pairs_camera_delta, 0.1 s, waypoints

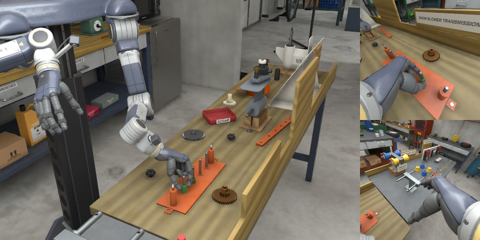R -288 -4 949, 47 84 26, -13 36 -93, 96, tips 15 -12 123, 21 106 124, 4 106 125, -13 107 122, -28 104 102. L 12 208 1158, 24 97 2, -88 23 -41, 10, tips 15 -29 125, 15 -63 126, 6 -44 73, -10 -40 65, -22 -39 58. Base. Camera 735, -2 -90 -44

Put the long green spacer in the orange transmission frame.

R: position x=+0 y=-1 z=+0 thumb thumb_x=+0 thumb_y=+0 thumb_z=+0 index index_x=+0 index_y=+0 index_z=+0 ring ring_x=+0 ring_y=+0 ring_z=+0 | L: position x=-1 y=-10 z=-5 rotation rx=-0.2 ry=+0.0 rz=-0.1 grip=+8 thumb thumb_x=+0 thumb_y=+6 thumb_z=+0 index index_x=-1 index_y=-7 index_z=+0 middle middle_x=+0 middle_y=+0 middle_z=-1 ring ring_x=+0 ring_y=+0 ring_z=+0 little little_x=+0 little_y=+0 little_z=+0 | base forward=+0 left=+0 turn_left=+0.0
